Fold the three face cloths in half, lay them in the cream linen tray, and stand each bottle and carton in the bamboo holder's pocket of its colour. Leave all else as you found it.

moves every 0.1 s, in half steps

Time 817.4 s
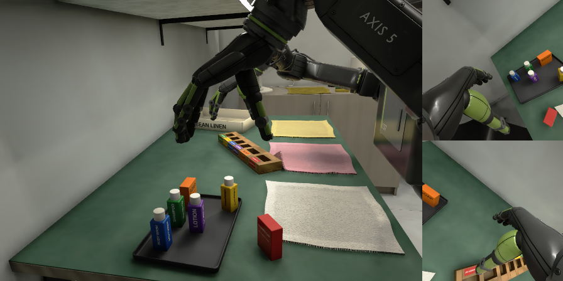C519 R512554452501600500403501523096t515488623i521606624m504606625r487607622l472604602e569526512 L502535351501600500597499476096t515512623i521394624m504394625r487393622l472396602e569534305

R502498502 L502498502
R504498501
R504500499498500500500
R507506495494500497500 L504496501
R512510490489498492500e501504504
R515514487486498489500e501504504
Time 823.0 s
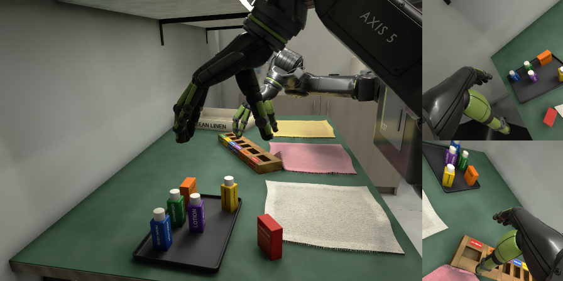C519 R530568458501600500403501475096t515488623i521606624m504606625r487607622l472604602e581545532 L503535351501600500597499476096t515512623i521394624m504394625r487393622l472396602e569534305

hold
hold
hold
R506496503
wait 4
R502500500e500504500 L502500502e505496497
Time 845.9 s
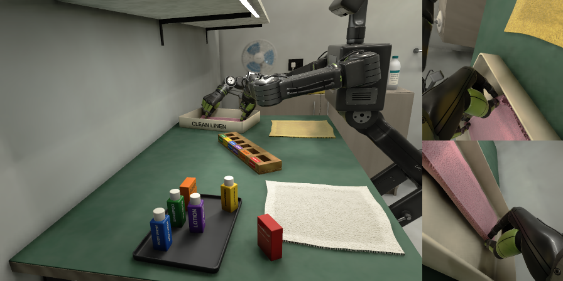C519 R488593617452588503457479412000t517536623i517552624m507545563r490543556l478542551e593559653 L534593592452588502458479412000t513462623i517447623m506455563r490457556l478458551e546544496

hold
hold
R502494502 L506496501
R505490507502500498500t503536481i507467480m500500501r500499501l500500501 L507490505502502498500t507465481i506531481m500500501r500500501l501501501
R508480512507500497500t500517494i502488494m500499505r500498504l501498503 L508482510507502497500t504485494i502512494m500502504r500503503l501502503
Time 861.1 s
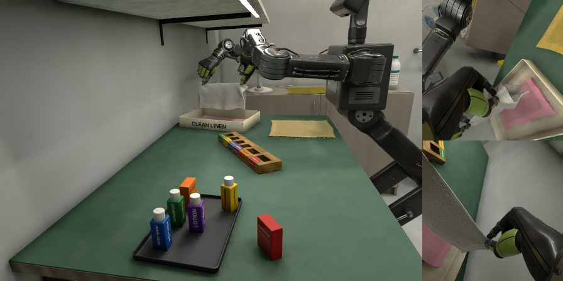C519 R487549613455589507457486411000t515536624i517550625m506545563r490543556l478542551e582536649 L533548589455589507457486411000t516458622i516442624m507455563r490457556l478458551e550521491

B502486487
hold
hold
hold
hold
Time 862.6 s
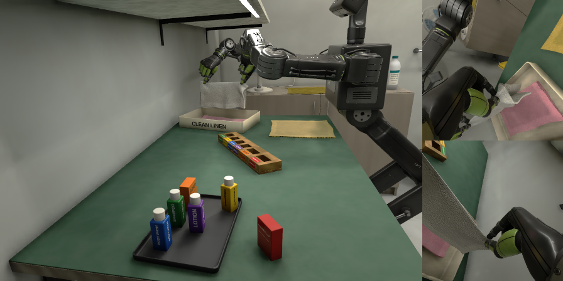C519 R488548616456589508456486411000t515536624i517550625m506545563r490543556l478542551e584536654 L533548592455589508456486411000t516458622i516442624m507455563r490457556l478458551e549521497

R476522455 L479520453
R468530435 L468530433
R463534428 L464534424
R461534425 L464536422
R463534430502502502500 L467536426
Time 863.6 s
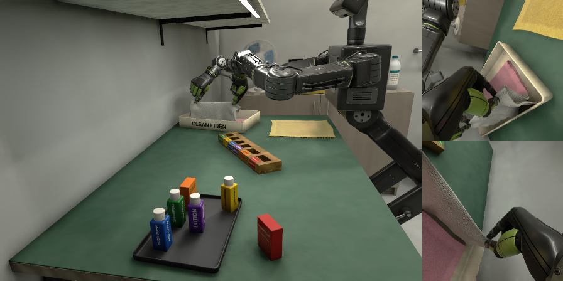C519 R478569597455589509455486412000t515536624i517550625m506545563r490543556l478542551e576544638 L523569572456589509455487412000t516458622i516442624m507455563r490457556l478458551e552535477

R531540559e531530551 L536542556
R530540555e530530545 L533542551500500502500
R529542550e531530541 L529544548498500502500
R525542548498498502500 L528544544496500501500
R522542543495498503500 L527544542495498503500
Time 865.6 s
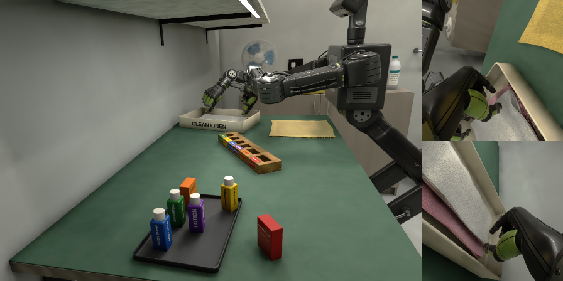C519 R491584622455589508455486412014t515527624i515568625m506544573r490540565l479539559e593556658 L537584597455589508456486411015t515474624i515432625m506457574r490460565l479461559e549543498

R509418496503500496500t500499500i500501500m500500502r500500501 L507420497503500496500t500501500i500499500r500500502
R516416489499498494500 L514418492501500494500r500500501e495456503
R537434475497496483500i500498500 L538434483499496484500e497462493
R559456458497494475500 L561458471495492473500
R573478451496492469500e497476506 L572478463494492468500
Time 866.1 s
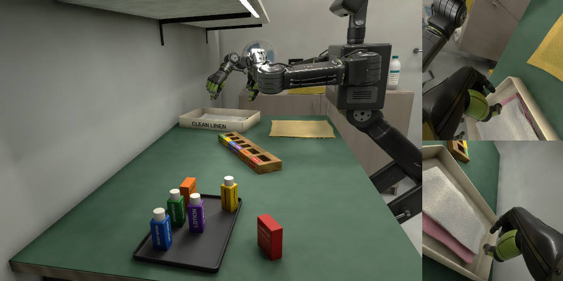C519 R501568616468594506457491410014t515526624i515567625m507544574r490540566l479539559e591547660 L547568593469595505457491410014t515473624i515433625m506457574r490460566l479461560e548534497

R577490448495492464500 L577492462494494466500
R577496448495492464500 L579498462495494464500
R575498447495492464500 L574498463497494465500
R561498457495494471500 L561498469497494471500
R545498468498496479500 L545500476496496479500
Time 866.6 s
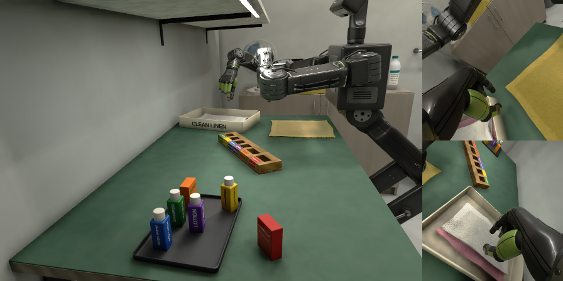C519 R520567603496600500461499408014t515526624i515567625m507544574r490540566l479539559e590545660 L566567583497600501461499408014t515473624i515433625m506457574r490460566l479461560e549537490

R526498483498498487500 L527498487
L509498496499500496500
hold
hold
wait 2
R501498496
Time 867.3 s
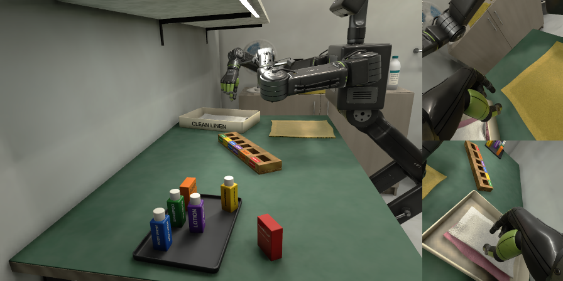C519 R522567602500600500461500408014t515526624i515567625m507544574r490540566l479539559e590545659 L568567582500600500461500408014t515473624i515433625m506457574r490460566l479461560e549538489

hold
R501498496
hold
hold
hold
B497500501
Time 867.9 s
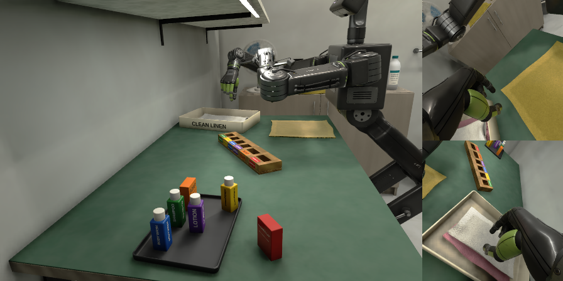C519 R522568601500600500461500408014t515526624i515567625m507544574r490540566l479539559e589545659 L568567582500600500461500408014t515473624i515433625m506457574r490460566l479461560e549538489

B487501505
B474502511
B461503516
L511494494502500502500 B451504520
B442505523
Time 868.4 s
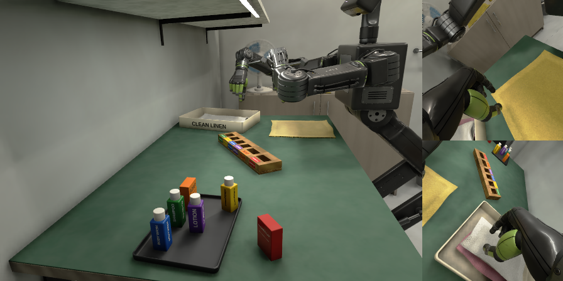C519 R535568592500600500466500406014t515526624i515567625m507544574r490540566l479539559e600545653 L582567575500600500465500406014t515473624i515433625m506457574r490460566l479461560e567538481

B439505525
B438505526
B441504525
B448504522
B457503518
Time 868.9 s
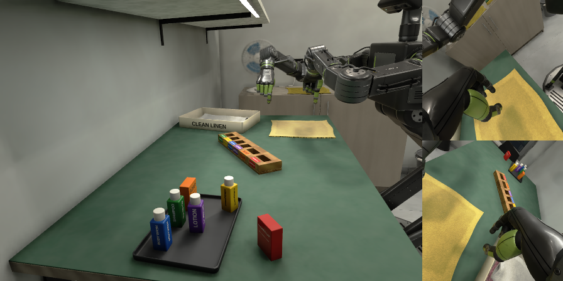C519 R564567573500600500475500403014t515526624i515567625m507544574r490540566l479539559e622545639 L612567560500600500474500403014t515473624i515433625m506457574r490460566l479461560e605538465

B467503513
B480502508
hold
hold
hold
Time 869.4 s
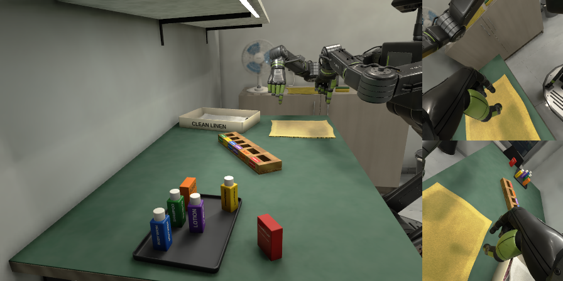C519 R572567568500600500477500403014t515526624i515567625m507544574r490540566l479539559e629545636 L621567557500600500477500403014t515473624i515433625m506457574r490460566l479461560e617538462

hold
hold
hold
hold
hold
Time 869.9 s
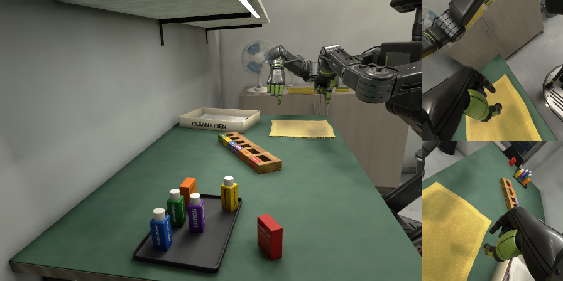C519 R572567568500600500477500403014t515526624i515567625m507544574r490540566l479539559e629545636 L620567557500600500477500403014t515473624i515433625m506457574r490460566l479461560e617538462

R498520498t500498500i500502500 L497520495t500504500i500496500
R497540495500502500500t500490500i500510500 L496542491500502500500t500510500i500491500
R495562495t500491500 L494560491
R495572495500502500500 L494572491
R496574497 L497576493
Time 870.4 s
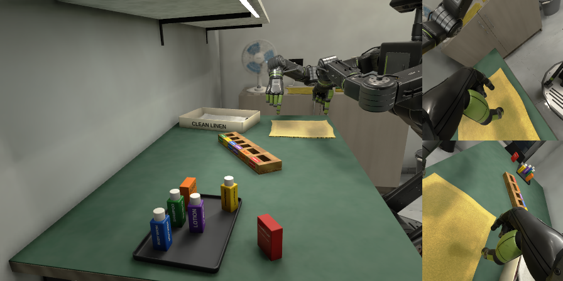C519 R570580568500600500476500403027t515518624i515576625m506544574r490540566l479539559e630551635 L619580555500600500476500403027t515483624i515424625m506457574r490460566l479461560e619545460

R500570498 L501570496
R502558498 L502556498
R502544500 L502544500
R502530500 L502532500
R502522500 L502522498
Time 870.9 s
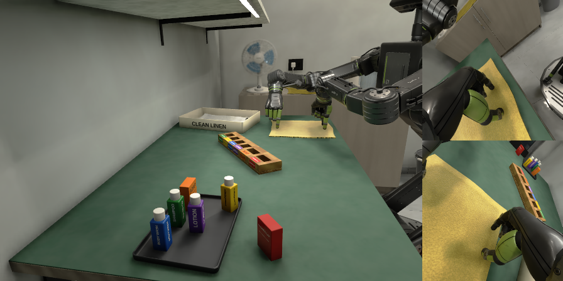C519 R570595568501600500476500403028t515517624i515577625m506544574r490540566l479539559e633558635 L619594555500600500476500403028t515483624i515424625m506457574r490460566l479461560e621554459

R500510498 L502512498
hold
R502504500
R502504500 Li499500501
Rt500506500i500495500 Lt500495501i499504501
L500504498i500504500
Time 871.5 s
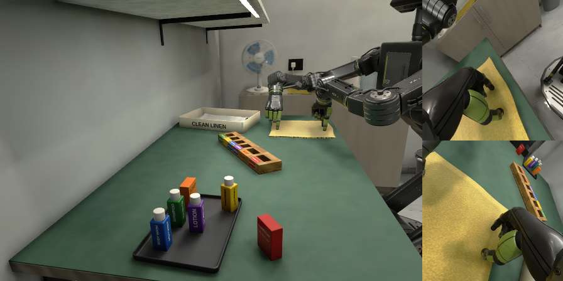C519 R570596567500600500476500403027t515517625i515576626m506544574r490540566l479539559e633559635 L619595555500600501476501403028t514483625i515424626m506457574r490460566l479461560e622554459

R502506500 L500506498i500506500
Rt500501500i500495500 Lt500493500i500507500
Ri500495500 Lt500498499
Ri500494500 Lt501489498i501510498
Ri500493500 Lt503470492i504529491m500500498r500500498l500500498
Ri500492500 Lt505455483i507543481m500500497r500500497
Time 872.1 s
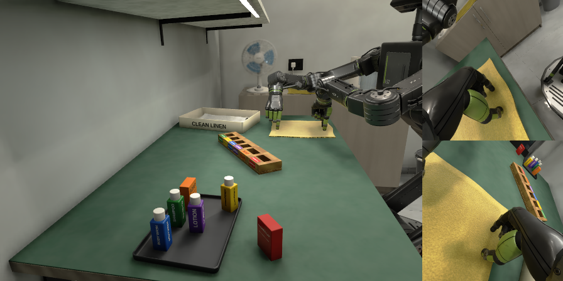C519 R570596567500600500476500403026t515516625i515572626m506544574r490540566l479539559e633559635 L619596555500600501476501403015t515475624i515433625m506457573r490460566l479461559e622554459

Ri500496499 Lt505457480i507540479m500500497r500500497l501500497
R502506502t502522496i503479494m500500499r500500499l500500499 Lt504468483i505528484m500500497r500500497
R502506502502502500500t503539488i506463484m500500497r500500497l501500498 Lt504469484m500500497r500500497l501499497
Rt505550479i508457476l501500497 Lt504468483i505529483m500500497r500500497
Rt505538482i506472483m500500497r500500497 Lt504467481i506531481m500500497r500500497l500500498
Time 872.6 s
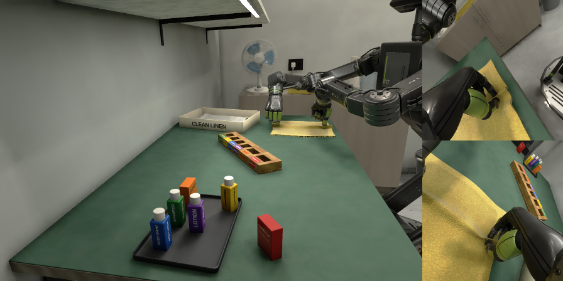C519 R570596568500600501475501403000t516534622i518549620m507544572r490540563l479539557e633559635 L619596555500600500476500403000t516461621i517446622m506457568r490460561l479460555e622555459

Rt504534483m500500497r500500497l501500497 Lt504466480i506532480m500500497r500499497l500500498
Rt504535482m500500497r500500497 Lt505465480i507533479m500500497l500500498
Rt505537480i507471481m500500497r500500497l500500498 Lm500500497r500499498l500499498
Rt505538480m500500497r500500497l500500498 Li507534479m500499498l500499498
Rt505539479i507469479m500500497l500501498 Lt505464479m500499498r499499498
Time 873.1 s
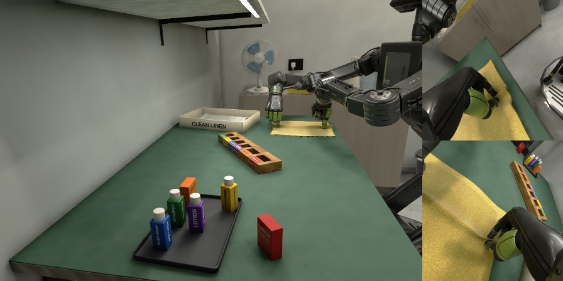C519 R570596567500600500475500403000t516534622i518549621m507544567r490540559l479539554e633559635 L619596555500600500476500403000t516461621i517445622m507456564r490459557l478459552e622555458

Rt505540478i507468478m500500497r500501498 Lm500499499l500499499
Rt505541478m500500497l500501499 Li508535478m500499499r499499499
Ri507467477l500501499 Lr500498499
Rt506542477i508467477m500501498r499501499
R502500500t506543476i508466476l500501499 L500500498t505463479r500499500
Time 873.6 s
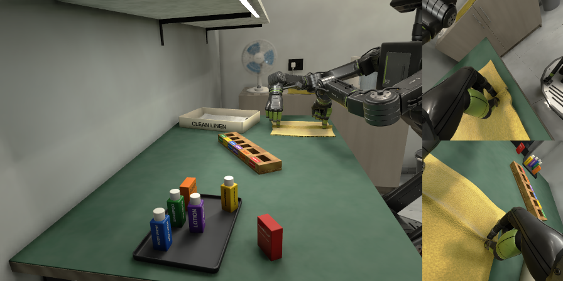C519 R570596567500600500475500403000t516533623i518548622m507545563r490541557l479541552e633559635 L619596555500600501476501403000t516461622i517445623m507455563r490457556l478458551e622555458

R502484500r499501499 L500484498
R502462500i508465475r500501499l500501499 L502462498i508536477e491474502
R502440500t506544475r500502499 L504442501t506463478e487462502
R502428500i508464475e487462504 L504428499i509537476
R502416498t506545474i508464474 L504416499500502500500
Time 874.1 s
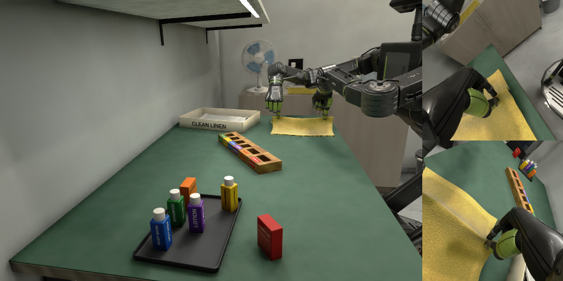C519 R570583568500600500475500403000t516533624i518547623m507545563r490543556l478542551e631554636 L619583555500600500476500403000t516460622i516445623m507455563r490457556l478458551e620548459

R500406498t506546474 L504406499
R500400498i508464474 L504400499
R498400502 L504400499
R491400502499500504500t506547473i509463473 L498400500500500502500
R483406505500500508500i509463472 L487406502498500508500
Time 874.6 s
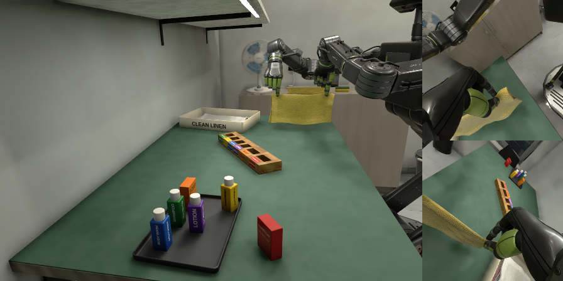C519 R568557568498600500475499403000t516532625i518546624m507545563r490543556l478542551e627541634 L618557555498600500475500403000t516460622i516445623m507455563r490457556l478458551e617534461

R461428511501502516500t506548473 L464428505499502518500
R439454519499504526500i509462472 L443456509499504526500
R428478523498504532500 L429480511500506531500e497472514
R424494524499506535500 L423494510499506535500e498482512
R424500522501506535500t506549472i509462471 L422500511499506535500
